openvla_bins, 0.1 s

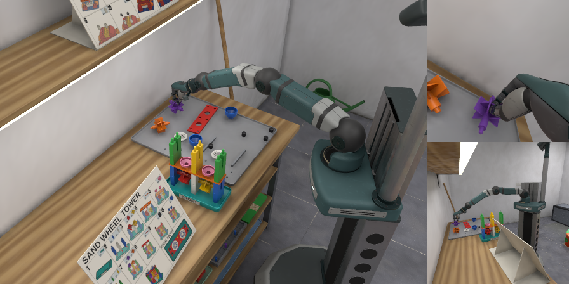R -169 -187 2084, -21 64 74, -67 -64 37, 0, tips 16 40 124, 17 53 125, 7 44 68. Base. Camera 1332, 3 -75 -66

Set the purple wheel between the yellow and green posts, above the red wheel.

131 117 122 123 128 140 0 128 128 128 128 128 128 128 128 128 128 128 128
